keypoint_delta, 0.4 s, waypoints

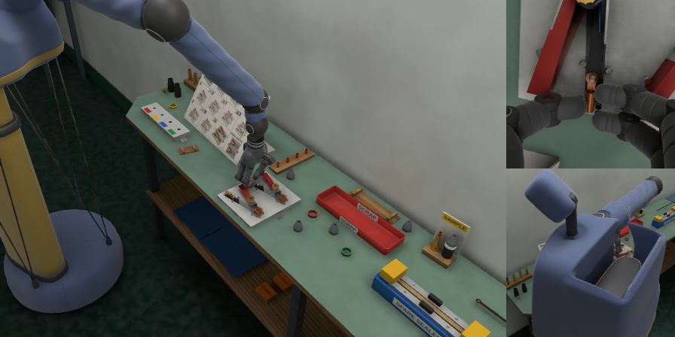R 27 1137 1345, -3 100 9, -66 5 -75, 6, tips 0 -16 159, 15 13 160, -15 12 160. Base. Camera 1163, 2 63 78, 100 -2 0

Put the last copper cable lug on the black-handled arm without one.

R500498500503500503497500496t500499500i500502500m500503500 B500500500
